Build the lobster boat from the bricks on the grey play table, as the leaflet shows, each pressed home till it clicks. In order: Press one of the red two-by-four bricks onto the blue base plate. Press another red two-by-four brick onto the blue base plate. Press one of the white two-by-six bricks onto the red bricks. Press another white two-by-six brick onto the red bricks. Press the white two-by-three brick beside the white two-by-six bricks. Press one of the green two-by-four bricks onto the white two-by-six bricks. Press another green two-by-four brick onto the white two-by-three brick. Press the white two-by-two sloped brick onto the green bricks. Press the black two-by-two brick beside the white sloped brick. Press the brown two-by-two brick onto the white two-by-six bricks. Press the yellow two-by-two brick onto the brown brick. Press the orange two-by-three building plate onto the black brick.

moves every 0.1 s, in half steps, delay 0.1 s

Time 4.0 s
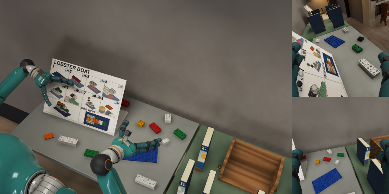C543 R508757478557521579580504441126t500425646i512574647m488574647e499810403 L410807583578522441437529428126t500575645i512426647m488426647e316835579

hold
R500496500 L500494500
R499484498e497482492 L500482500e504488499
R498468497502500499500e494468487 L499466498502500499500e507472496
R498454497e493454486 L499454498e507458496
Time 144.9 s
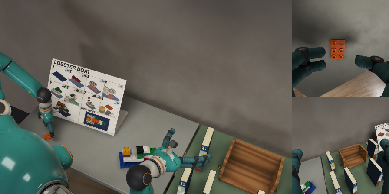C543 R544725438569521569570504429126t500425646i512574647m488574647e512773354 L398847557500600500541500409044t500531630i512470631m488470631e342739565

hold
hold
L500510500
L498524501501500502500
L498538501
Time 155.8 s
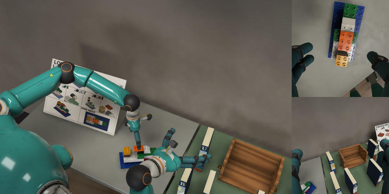C543 R544725438569521569570504429126t500425646i512574647m488574647e512773354 L504820527515599505525501403093t500555646i512445647m488445647e429745546

L438458508502484477500
L432466507501484476500
L430474506501484476500
L426482508499484477500
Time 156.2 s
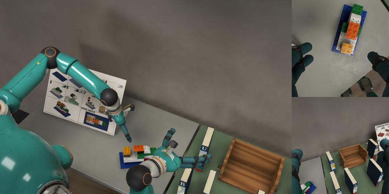C543 R544725438569521569570504429126t500425646i512574647m488574647e512773354 L493812529530595509535498406094t500556645i512445647m488445647e412735558

L426486508498484475500
L429492509499486477500
L437494506498488479500
L453498505497490485500
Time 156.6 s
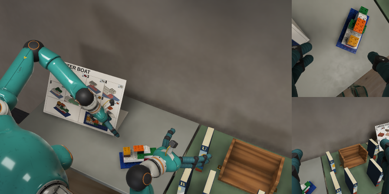C543 R544725438569521569570504429126t500425646i512574647m488574647e512773354 L476808531548587513545489411095t500556645i512445647m488445647e394732566

L469500504498494489500
L485500503
hold
L502502499500500500500
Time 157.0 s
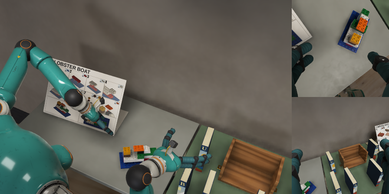C543 R544725438569521569570504429126t500425646i512574647m488574647e512773354 L470808532553584514547484413095t500556645i512445647m488445647e384734568

hold
L500500500
hold
hold
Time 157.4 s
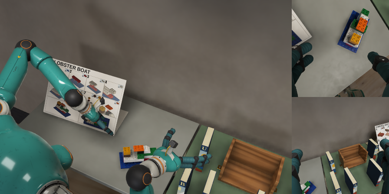C543 R544725438569521569570504429126t500425646i512574647m488574647e512773354 L470808532553584514547484413095t500556645i512445647m488445647e384734568

hold
hold
hold
hold
